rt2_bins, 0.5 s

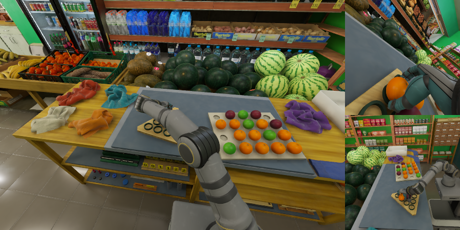R 567 290 61, 17 -11 -98, 83 -53 21, 53, tips 11 3 104, 18 69 106, 3 69 106. Base. Camera 22 171 577, 72 10 -69, 14 -99 0

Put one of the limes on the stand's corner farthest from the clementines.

0 121 125 153 128 128 128 21 129 123 128 128 138 128 128 137 128 128 128 128
